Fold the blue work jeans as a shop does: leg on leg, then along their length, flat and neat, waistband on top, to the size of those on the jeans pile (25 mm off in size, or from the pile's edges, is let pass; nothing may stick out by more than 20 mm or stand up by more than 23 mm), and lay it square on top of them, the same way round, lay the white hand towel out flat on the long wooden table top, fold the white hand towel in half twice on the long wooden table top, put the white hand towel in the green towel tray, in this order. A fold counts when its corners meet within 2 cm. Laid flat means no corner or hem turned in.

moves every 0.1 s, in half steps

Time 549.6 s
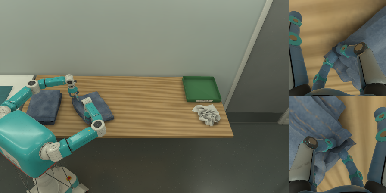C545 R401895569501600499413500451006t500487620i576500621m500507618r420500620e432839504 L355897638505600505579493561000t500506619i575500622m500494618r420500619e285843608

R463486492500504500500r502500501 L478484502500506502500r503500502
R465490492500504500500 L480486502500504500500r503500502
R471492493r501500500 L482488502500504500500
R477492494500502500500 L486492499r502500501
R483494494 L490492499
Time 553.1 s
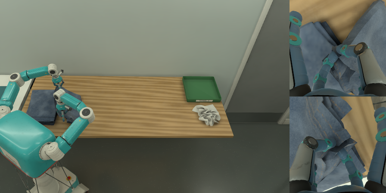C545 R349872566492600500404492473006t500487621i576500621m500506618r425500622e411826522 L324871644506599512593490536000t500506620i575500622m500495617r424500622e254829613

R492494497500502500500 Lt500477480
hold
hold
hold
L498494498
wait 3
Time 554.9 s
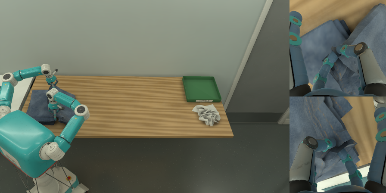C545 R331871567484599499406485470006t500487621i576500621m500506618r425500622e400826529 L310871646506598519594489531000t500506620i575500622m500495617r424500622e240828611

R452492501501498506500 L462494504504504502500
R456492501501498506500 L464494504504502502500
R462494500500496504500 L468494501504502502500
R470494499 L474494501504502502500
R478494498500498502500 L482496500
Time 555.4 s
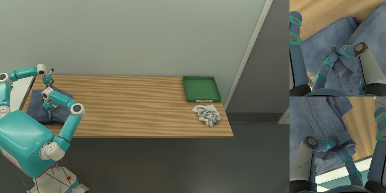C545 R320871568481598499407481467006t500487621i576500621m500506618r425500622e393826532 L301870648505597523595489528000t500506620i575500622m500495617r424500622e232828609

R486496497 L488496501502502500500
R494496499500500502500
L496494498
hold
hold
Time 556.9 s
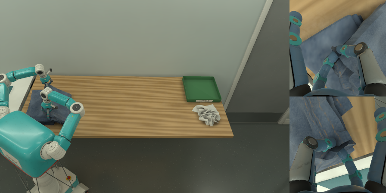C545 R317871568479598499408480466006t500487621i576500621m500506618r425500622e392826534 L298871648504597524595489529000t500506620i575500622m500495617r424500622e229828607

R510496497500504500500 L522494500502506500500 B500502515
R512494497500504500500 L524494501502506500500 B500503516
R514496495500506500500 L528496501500506500500 B500503517
R515496494500506500500 L532496501500506500500 B500504518
R516496496500506500500 L534496502500506500500 B500505519
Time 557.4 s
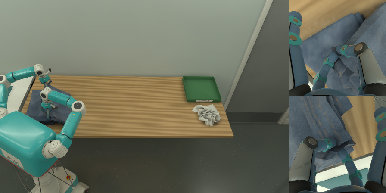C545 R317871568479598498409480465006t500487621i576500621m500506618r425500622e393826538 L297871647504597524595489529000t500506620i575500622m500495617r424500622e229829604

R516494496500508500500 L534494502500506500500 B500506520
R516494496500508500500 L538496502502508500500 B500506521
R517496494500508500500 L540496502502510500500 B500507521
R519496494500508500500 L545496503500510500500 B499508521
R522496496500508500500 L547494503500510500500 B498510521
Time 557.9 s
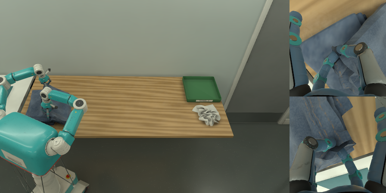C545 R317871568479598498409480465006t500487621i576500621m500506618r425500622e395826544 L296871648504597524595489530000t500506620i575500622m500495617r424500622e231829601

R522496496500508500500 L548494501500510500500 B497510523
R519496494500508500500 L544496501502508498500 B497511524
R519496494500508500500 L544496501502508500500 B498512526
R520494496500510500500 L543496504500508500500 B498514526
R524494496500510500500 L549496505500510500500 B497515522
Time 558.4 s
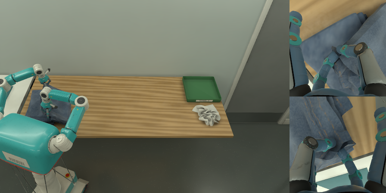C545 R316871569479598498409479464005t500487621i576500621m500506618r425500622e397826550 L295871648504597524594489531000t500506620i575500622m500495617r424500622e233830596

R525494493502510500500 L555494502500512500500 B497516523
R523494492502510498500 L552494501502510500500 B497517525
R521496494500510498500 L546496501502510500500 B497518524
R522496496498510500500 L548498501500510500500 B496519523
R521494494500508500500 L548496501500510500500 B496520522
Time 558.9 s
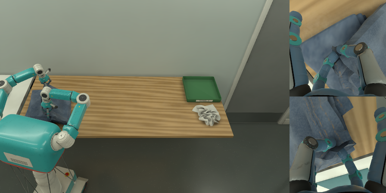C545 R317871569479598498409480465005t500487621i576500621m500506618r425500622e399825556 L296871648504597524595489530000t500506620i575500622m500495617r424500622e237830592

R521494494500508500500 L548494501500510500500 B496521524
R517496494500508500500 L540494502500508500500 B497523522
R519496494500510500500 L544498501500510500500 B496524519
R521496494500508500500 L544496501502510500500 B496525515
R523494492500508500500 L548494499502510500500 B496525518
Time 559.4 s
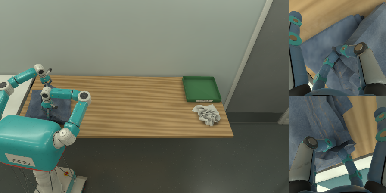C545 R317871569479598498408480465005t500487621i576500621m500506618r425500622e400825562 L297871648504597524595489529000t500506620i575500622m500495617r424500622e242830587

R515496494500508500500 L536494500 B496526517
R514496497500508500500 L534498500500506500500 B496527514
R515496494500506500500 L532496499500508500500 B495528514
R513496493500504500500 L530496499500508498500 B495529512
R511496493500504500500 L526494499 B496529514
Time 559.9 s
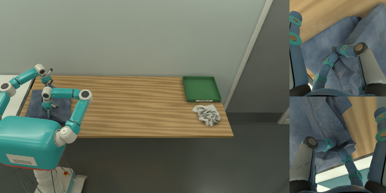C545 R318871569479598499408480466005t500487621i576500621m500506618r425500622e401824566 L299871649505597523595489528000t500506620i575500622m500495617r424500622e247830584

R508496495500504500500 L518496500502502500500 B496530512
R510496497500504500500 L520498500500504500500 B495531506
R512494495500504500500 L526494497500506500500 B495531506
R508494495500504500500 L518494498 B496531507
hold
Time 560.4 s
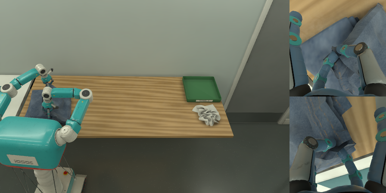C545 R318870569479598499408480467005t500487621i576500621m500506618r425500622e402824568 L300870649505597523595488528000t500506620i575500622m500495617r424500622e250830582

R502496496 L504496498500502500500
R506496495502502500500 L512494497
R506496497 L512496499502502500500
hold
hold
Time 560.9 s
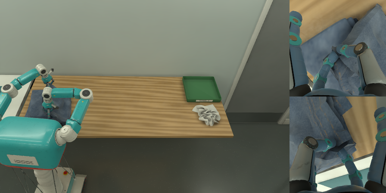C545 R319871568479598500407480468005t500487621i576500621m500506618r425500622e403824568 L302871649505597524596488526000t500506620i575500622m500495617r424500622e252830582

L500496498
hold
hold
hold
B500500500
R498496498 L500496498
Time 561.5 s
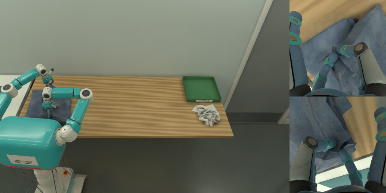C545 R319870568479598500407480468006t500487621i576500621m500506618r425500622e403824567 L302870649506597524596488526000t500506620i575500622m500495617r424500622e252830583

R496496502 L498498502
R486494499500498502500 L484496500
R480494500500498504500 L482492502502502502500
R477498506501500506500 L487498509500504504500
R475498509501500506500 L487498513500504504500
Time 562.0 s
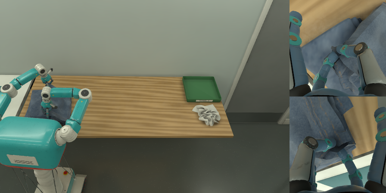C545 R315871570477597499408478468006t500487621i576500621m500506618r425500622e400824568 L299871650505597524596489525000t500506620i575500622m500495617r424500622e251830582

R471498507501498508500 L483496512502504504500
R468498505501498508500 L481496510502504504500
R469500507501498508500 L479498510502504504500
R466500506501498506500 L479500510502506504500
R466500504501498506500 L477500508502504504500
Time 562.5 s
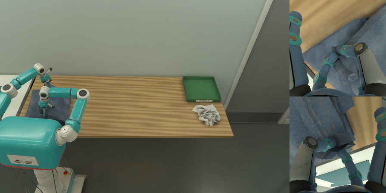C545 R307872572471596499410472466006t500487621i576500621m500506618r425500622e395827570 L294871654502597525597492521000t500506620i575500622m500495617r424500622e251830582

R466498502501498508500 L478500504500504504500
R468500503499500508500 L478500504500504504500
R468502503499500506500 L478502504500504504500
R468504501501500506500m500469470 L478504502500502504500
R468506499501500506500 L478506502500502504500
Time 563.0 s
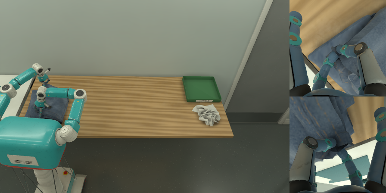C545 R298873574465594498412467466006t500487621i576500621m500506618r425500622e389829571 L289873655500597526598495518000t500506620i575500622m500495617r424500622e249831582

R470508499501502506500 L478508502500504504500
R470508499499502506500 L480508500500504504500
R472508499499500506500 L482506498500502504500
R478508498 L486504499500502504500
R484504498500500504500 L488504499
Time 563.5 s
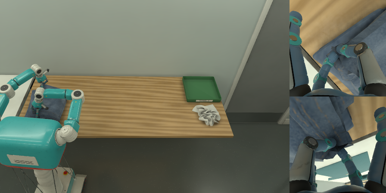C545 R291876574461592498413463467006t500487621i576500621m500506619r425500622e384832572 L284876656497597526599499516000t500506620i575500622m500495617r424500622e246832582

R488502497 L492502497
R492500497
L498496498
hold
hold
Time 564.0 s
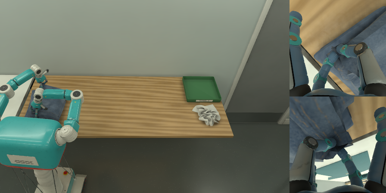C545 R289877574460592498414462468006t500487621i576500621m500506619r425500622e383833572 L283877656497597526599499515000t500506620i575500622m500495617r424500622e244832582

hold
R498496498 L496498498
R496498498500500502500 L494498497
R492502497 L488500497500500502500
R487504495502498502500 L484502498
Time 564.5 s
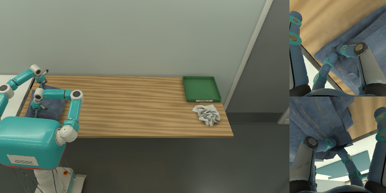C545 R288877575459591498414461468006t500487621i576500621m500506619r425500622e382833572 L282877656496597526599500515000t500506620i575500622m500495617r424500622e243833582

R484504498502498504500 L482504498498498502500
R482504498500498504500 L478504498
R484506498500498504500 L478504498
R484506498 L476504499500498502500
R481506496500498504500 L476506499
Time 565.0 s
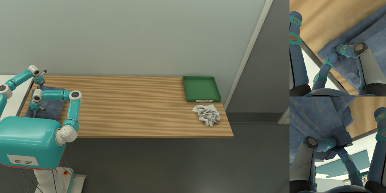C545 R284880574457590499415459466006t500487621i576500621m500506619r425500622e379835572 L276880656495597525599501517000t500506620i575500622m500495617r424500622e239834582

R482506498 L478506498498498502500
R484506498500498502500 L478504498
R484506498502498502500 L478504498
R486504497502498504500 L480504498500498500500
R488502497 L486502497
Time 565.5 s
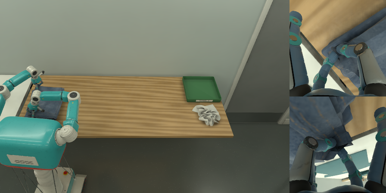C545 R280882574455589499417458464005t500487621i576500621m500506619r425500622e376837572 L270882656493597524598502518000t500506620i575500622m500495617r424500622e236835582

R492500499 L490500497
R494500499 L492498497500500502500
hold
hold
hold
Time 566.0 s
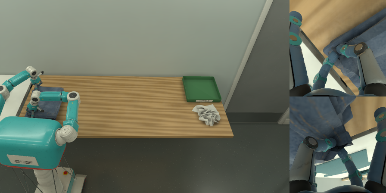C545 R279883575455589499417457464005t500487621i576500621m500506619r425500622e375838572 L269883656493597524598503519000t500506620i575500622m500495617r424500622e235835582

hold
L498496498
R498496496 L494496499498500500500
R496498496500498502500 L490498497
L490498497498500502500
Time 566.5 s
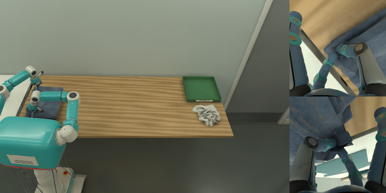C545 R278883574454589499417457464005t500487621i576500621m500506619r425500622e375838572 L268883656492597523598503519000t500506620i575500622m500495617r424500622e235835582

R496498498 L488498497498500502500
R494496497 L488496497498500502500
R494498497 L485498495496500502500
L487498495496500502500
R496500498 L490498497498500502500
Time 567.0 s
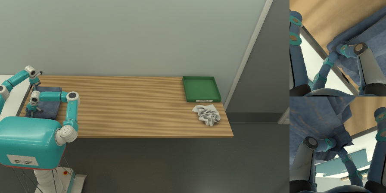C545 R277883574454589498418457464005t500487621i576500621m500506619r425500622e374838572 L265883656490598520598506519000t500506620i575500622m500495617r424500622e234835582

R496500498 L488498497498500502500
R494500497500500502500 L486500497496500502500
R494500497 L488500497496500504500m500529472
R496502496 L490500497496500504500
R496504498 L490502497496500504500
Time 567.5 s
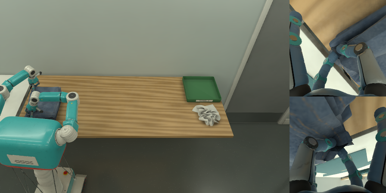C545 R276884574453588499418456464005t500487621i576500621m500506619r425500622e374839572 L262884655488598517598509519000t500506620i575500622m500495617r424500622e235835582

R496504498 L490504497494500503500
R496504498498498502500 L494504499494500503500
R498506498 L496506498496498504500
R500506498500500500500 L498508498498500502500
R500506498 L498508498498500500500
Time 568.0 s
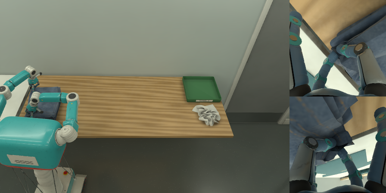C545 R276886574453588498418455464005t500487621i576500621m500506619r425500622e373840572 L261886655485598513597512519000t500506620i575500622m500495618r424500622e238836583

R498508498 L500508498498500500500
R500508498 L502508498498500502500
R500508498 L500508498
R500508498500500498500 L500508498498500500500
R500510498 L500510498
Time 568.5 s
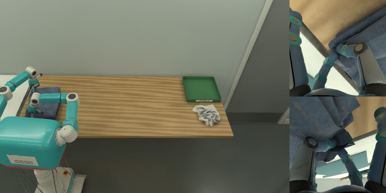C545 R276888574453588498418456464005t500487620i576500621m500506619r425500622e373841572 L261889655485598511597513519000t500506620i575500622m500495618r424500622e240838583

R500510500 L502510500498500500500
R502512500 L502510500
R500496500 L500496498
hold
hold
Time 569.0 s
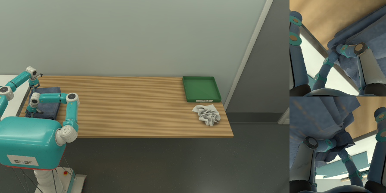C545 R276888574454589498418456464005t500488620i576500621m500506619r425500622e373841572 L261889655485598509597513519000t500506620i575500622m500495618r425500622e241838583

R500500498 L498498500
hold
hold
hold
R498500498t500524482i501500500m500470472r499500499 L496500500t500478482i501500499m500528475r499500500
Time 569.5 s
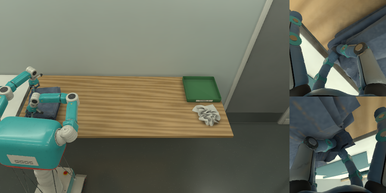C545 R276888574454589498418456464005t500488620i576500621m500506619r425500622e373841572 L261889655485598510597513519000t500506620i575500622m500495618r425500622e241838583

R496498496t500515491i507500497m500481486r492500496 L494500499t500488491i509500496m500517488r492500496
R494496497t500501500i515500491m500502500r483500490 L492500497t500504500i515500491m500498501r486500492
R494496497t500493502i512500493m500513504 L492500497t500511503i518500488m500488505r484500490
R494496497t500489503i511500492m500517504r487500490 L492498497t500516504m500481506r484500489
R496494496i509500493m500514503r493500495 L494498499t500511503i508500493m500486505r486500488
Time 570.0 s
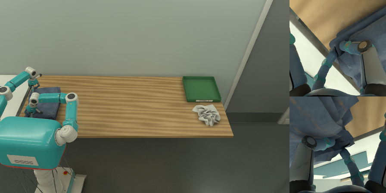C545 R275887574454589498418456464020t500483622i590500614m500517622r408500612e372841572 L259890655484598510597514519017t500516622i592500612m500486622r409500613e239838583

R496494496t500488502m500511501r495500496 L494498499t500509501m500488502r490500490
Rt500489502m500504500 L494498497t500503500i502500498m500496500r493500493
R498496498t500488501m500503500 L494498497t500506500m500494500r498500498
R496496496t500488501m500503500 L494498497t500503500m500497500r501500501
Rt500488501m500504500 L494498497t500506500m500493500
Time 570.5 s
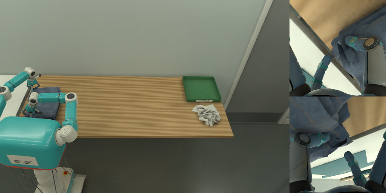C545 R273886573454589498418456464042t500472623i596500609m500527623r404500608e371840572 L257890655484598510597513519039t500527623i596500608m500474624r401500606e237838583

R498496498t500488501m500504500 L494496497t500503500m500497500
R498496498t500489501m500504500 L494496499t500507500m500493500
R498496498 L494498499t500505500r501500501
hold
Rt500495501
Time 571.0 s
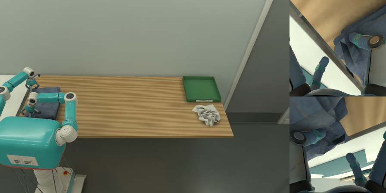C545 R272885573454589498418456464054t500464623i596500609m500531623r404500608e370839572 L256890654484598510597513519053t500534623i596500608m500467624r403500608e235838582

Rt500496501
Rt500497501
Rt500497501 L500496498
Rt500498501 L500494498
R500496502502500500500t500498501 L502490498
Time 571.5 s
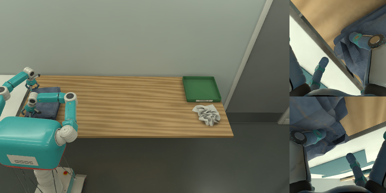C545 R272886573454589498418456464053t500465623i596500609m500532623r404500608e370839572 L256890654484598510597513519054t500534623i596500608m500466624r403500608e235838582

R500492504502498498500t500499501 L502486498
R502488504 L502482500502500500500
R502484502t500500501 L502476500502498500500
R504482502502500498500 L502474498502498498500
R504480502t500501500 L502472498
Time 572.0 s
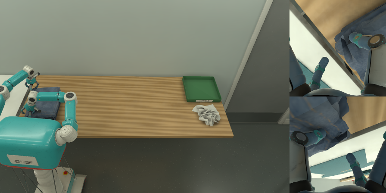C545 R273883574455590498417458463053t500465624i596500609m500532623r404500608e369837571 L256886654485598511597513520054t500534623i596500608m500466624r403500608e235836582

R504480502502498498500t500502499 L500472498502498500500
R506480499t500503499 L502474498502498500500
R508480499502498498500 L500474498502498500500
R508480497502498496500 L500474498502496498500
R508480497502496496500 L500474498502492498500
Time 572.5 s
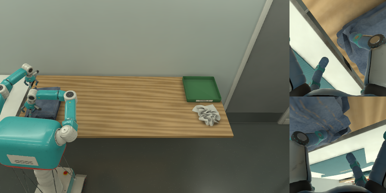C545 R275878574458591499417461461050t500468623i596500609m500532623r404500608e370834571 L256879654486598512597511522054t500534623i596500608m500466624r403500608e235833582

R512480499501494492500 L500476496502482496500
R516480496503492490500 L499478494501472494500
R519480494505490489500 L497476492501466494500
R525480491505488487500 L497476490501464494500
R533480491505490487500 L497476486501464494500
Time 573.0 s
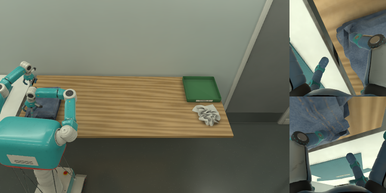C545 R279874573465594498417468454050t500468623i596500609m500532623r404500608e370829571 L256874653487599510590507543054t500534623i596500608m500466624r403500608e235830581

R537478490503490488500 L496476484501464494500
R541480488503490488500 L494476483501464494500
R543480485505490489500 L496478480499466494500
R545480483503490490500 L494480481499468494500
R543480485503490490500 L494480481501468494500
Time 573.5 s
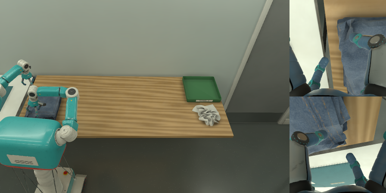C545 R291869570476597499419480445050t500468623i596500609m500532623r404500608e376824570 L255868649491599507569501572054t500534623i596500608m500466624r403500608e230827580

R539484486503490490500 L494484483501472494500
R531486489503492492500 L496488484500478496500
R523490492501496494500 L497490488500486496500
R515492492 L499490492500492498500
R508494495 L498494496500496500500
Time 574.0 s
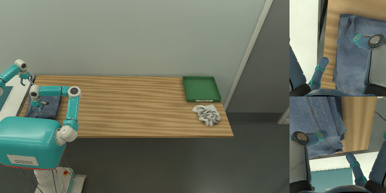C545 R299866568482598500422486440050t500468623i596500609m500532623r404500608e381821570 L254866646493600506555499583054t500534623i596500608m500466624r403500608e225826579

L500496498500498500500
hold
hold
R504498504500498498500 L502500498500504500500t500495500m500505500
R509498511 L502502500500510500500t500495499i500500501m500508498
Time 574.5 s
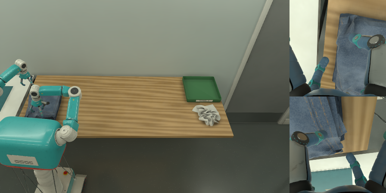C545 R300866568483599499422486439050t500468623i596500609m500532623r404500608e381821570 L254866646494600506556499583050t500532623i596500608m500468624r403500608e225826579

R518498518502498496500 L504504502500518500500t500484495i498500502m500523492r503500502
R525498526502496496500 L506506503500524500500t500496499i500500501m500506498r501500500
R532496535501494494500 L511510505500530500500t500502501m500495502r499500499
R537496542501494494500 L511512507500536500500
R539496544501496494500 L511512507500538500500
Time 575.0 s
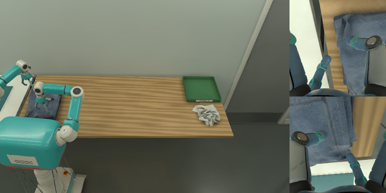C545 R308866578488599500424490436050t500468623i596500609m500532623r404500608e386821570 L256869647495600507576499565042t500528623i595500610m500472623r403500608e227828580

R539498542501496492500 L511512507500538500500i501500499
R539496542501494492500 L511512507498538500500i502500498
R539496544501494494500 L511512507498538500500
R539498544501494494500 L513514507500538500500
R539498542501494492500 L511514507500538500500
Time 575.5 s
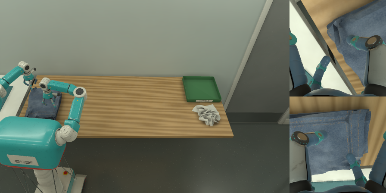C545 R319866590494600500427496432050t500468623i596500609m500532623r404500608e391822569 L259873650497600507594500534044t500529623i595500610m500471623r403500608e230830581

R536496540501494492500 L509512507500536500500
R534496539501496494500 L511510507500534500500
R530498533502496496500 L509508505500530500500
R525498526502496496500 L506506503500524500500
R518496516500498496500 L504504502500516498500
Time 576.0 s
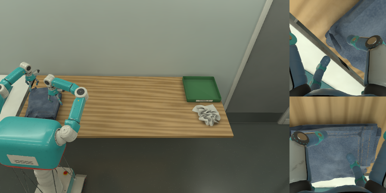C545 R327866599499600500430500429050t500468623i596500609m500532623r404500608e393822569 L262877652499600507600500507044t500529623i595500610m500471623r403500608e233832582

R509496511 L504502500500510500500
hold
L500496498500502500500
hold
hold
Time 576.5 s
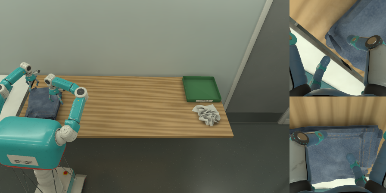C545 R328866600500600500430500429050t500468623i596500609m500532623r404500608e393822569 L262877652500600507600500504044t500529623i595500610m500471623r403500608e234833582

hold
R502496498
L500498498
L500502498
R500498498 L502510498
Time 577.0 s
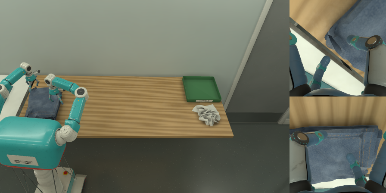C545 R328866600500600500430500429050t500468623i596500609m500532623r404500608e393822569 L262878652500600507600500504044t500529623i595500610m500471623r403500608e234833582

L502516498498500500500
L502520498
L502526498498500500500
L502530498498500500500
L502528500498500500500
